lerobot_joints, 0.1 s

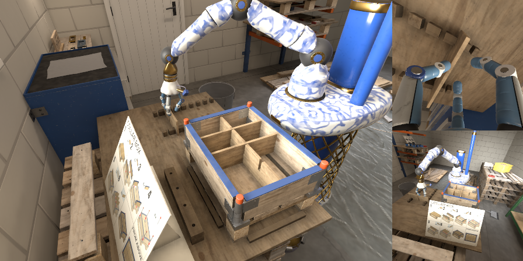R joints 37 55 16 74 -14 49 -18, 585 -265 268, 8 1 -100, 100 -3 8, 45, tips 0 -22 146, 29 17 147, -30 17 147. Torso joints 585. Base. Camera 802 624 823, -28 -75 -60, -92 38 -4
{"j1.pos": 37.2, "j2.pos": 55.1, "j3.pos": 15.9, "j4.pos": 74.1, "j5.pos": -13.7, "j6.pos": 48.6, "j7.pos": -18.0, "grip.pos": 31, "thumb_x.pos": 0.0, "thumb_y.pos": -22.4, "thumb_z.pos": 146.3, "index_x.pos": 29.4, "index_y.pos": 17.5, "index_z.pos": 146.9, "middle_x.pos": -29.6, "middle_y.pos": 17.0, "middle_z.pos": 147.0, "t1.pos": 584.8, "forward.pos": 0.0, "left.pos": 0.0, "turn_left.pos": 0.0}

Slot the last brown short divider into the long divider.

{"j1.pos": 38.0, "j2.pos": 56.2, "j3.pos": 16.2, "j4.pos": 73.5, "j5.pos": -14.1, "j6.pos": 47.7, "j7.pos": -20.1, "grip.pos": 31, "thumb_x.pos": 0.0, "thumb_y.pos": -23.0, "thumb_z.pos": 146.4, "index_x.pos": 29.4, "index_y.pos": 17.4, "index_z.pos": 146.8, "middle_x.pos": -29.7, "middle_y.pos": 17.0, "middle_z.pos": 147.0, "t1.pos": 584.9, "forward.pos": 0.0, "left.pos": 0.0, "turn_left.pos": 0.0}
